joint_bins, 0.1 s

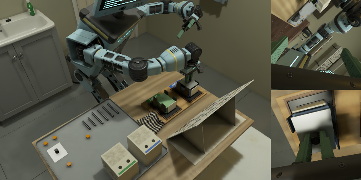R joints 117 5 -82 62 -95 96 78, 598 -14 106, 0 0 -100, -36 -93 0, 17. L joints 79 72 -41 106 -27 68 -127, 451 243 255, -4 -98 -20, 55 -19 81, 110. Torso joints 367. Base. Camera 875 -1040 1029, -38 61 -69, 86 50 -4

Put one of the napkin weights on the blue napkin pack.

127 128 127 128 127 127 128 17 128 128 128 128 128 128 128 255 128 128 128 128
